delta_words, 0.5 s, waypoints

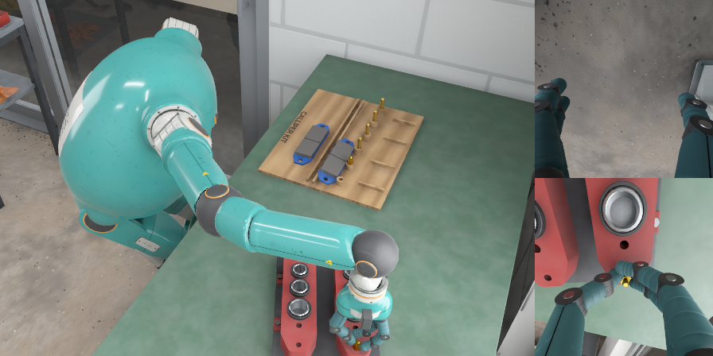R 155 893 546, -1 100 0, 100 1 -5, 0, tips 0 -9 145, 12 -1 143, -12 13 147. L -261 1594 1588, 0 100 0, 10 0 -100, 126, tips 0 75 145, 12 -74 147, -12 -74 147. Base. Camera 1812, 0 68 73, 100 0 0

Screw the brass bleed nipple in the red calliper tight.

R right 7 up 1 near 1 cw 46 open 1t500516491i500497498m500485494 L left 1 tipaway 0 B500500500
